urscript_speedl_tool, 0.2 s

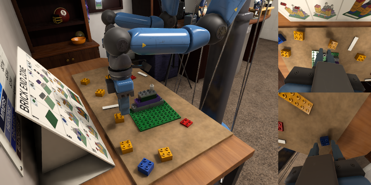R -157 386 958, 0 100 0, -92 0 39, 43. L -64 365 474, -1 100 -1, -33 1 95, 14. Base. Camera 446, -2 54 84, 100 4 0

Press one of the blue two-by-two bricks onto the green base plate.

speedl(in_tool([0.000, 0.000, 0.000, 0.00, 0.00, 0.00]), a=5) # right
rq_move(137) # right
speedl(in_tool([-0.143, 0.127, -0.095, 0.00, -0.01, -0.14]), a=5) # left
rq_move(255) # left
set_base([0.000, 0.000, 0.00])
